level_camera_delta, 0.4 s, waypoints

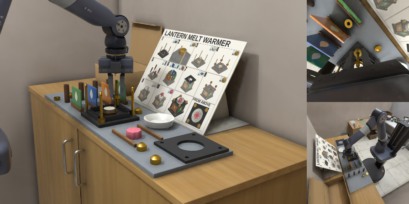R -119 340 1236, 0 100 0, 100 0 5, 23. Base. Camera 414, 0 29 96, 100 -1 0

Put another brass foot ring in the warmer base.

R502520502501500499514 B500500501
